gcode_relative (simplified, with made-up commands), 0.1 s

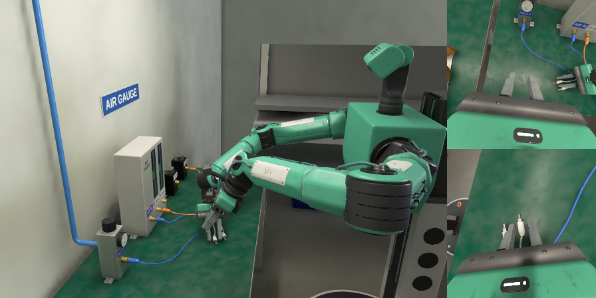R 615 90 15, -17 50 -85, 94 33 0, 28. L 598 305 212, 53 -3 -85, -5 -100 1, 28. Camera 455 1135 734, 12 -93 -34, -99 -12 1

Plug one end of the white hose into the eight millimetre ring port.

T1 G91 G1 X0.0 Y0.2 Z0.4 A0.0 B-0.2 C0.0 S0.4
